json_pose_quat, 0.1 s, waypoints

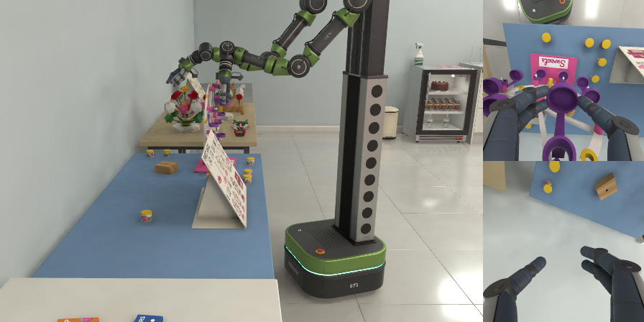R 831 -297 397, 71 20 -67, -27 96 0, 52, tips 0 -35 145, 12 34 147, -12 34 147. L 635 23 338, 3 -2 -100, 35 94 -1, 40, tips 0 28 144, 12 -29 146, -12 -29 146. Base. Camera 1198 2136 706, -28 -92 -29, -96 29 0
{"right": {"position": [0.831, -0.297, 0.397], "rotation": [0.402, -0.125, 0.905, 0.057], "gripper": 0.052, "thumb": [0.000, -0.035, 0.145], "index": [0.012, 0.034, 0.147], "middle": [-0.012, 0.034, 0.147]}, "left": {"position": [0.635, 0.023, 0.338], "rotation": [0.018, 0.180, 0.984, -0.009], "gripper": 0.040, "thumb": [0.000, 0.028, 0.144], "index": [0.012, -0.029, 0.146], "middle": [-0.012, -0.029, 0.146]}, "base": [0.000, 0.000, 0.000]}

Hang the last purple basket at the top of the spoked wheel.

{"right": {"position": [0.830, -0.298, 0.396], "rotation": [0.399, -0.125, 0.907, 0.056]}, "left": {"position": [0.640, 0.022, 0.335], "rotation": [0.021, 0.173, 0.985, -0.012], "gripper": 0.025, "thumb": [0.000, 0.017, 0.141], "index": [0.012, -0.020, 0.144], "middle": [-0.012, -0.019, 0.144]}, "base": [0.000, 0.000, 0.001]}
